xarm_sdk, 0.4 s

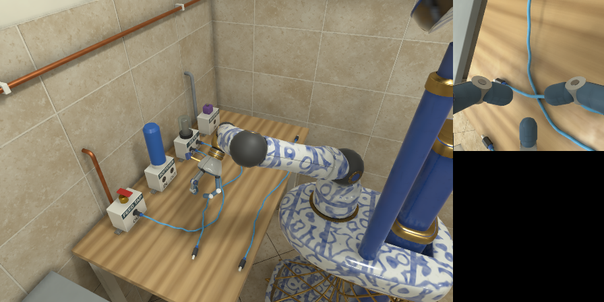R 513 138 112, 16 70 -70, -15 -68 -72, 34, tips 0 -25 133, 22 13 133, -21 12 133. Camera 81 756 907, 35 -70 -63, -91 -42 -3
arm.set_servo_cartesian([512.7, 138.3, 111.8, -134.3, -0.1, -12.7])
arm.set_gripper_position(201)
arm.move_thumb(0.0, -24.8, 132.6)
arm.move_index(21.6, 12.5, 132.7)
arm.move_middle(-21.3, 12.2, 132.7)

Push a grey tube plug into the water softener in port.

arm.set_servo_cartesian([482.9, 226.4, 101.7, -137.7, -0.1, 3.5])
arm.set_gripper_position(199)
arm.move_thumb(0.0, -23.9, 131.9)
arm.move_index(21.6, 12.6, 132.6)
arm.move_middle(-21.4, 12.3, 132.6)
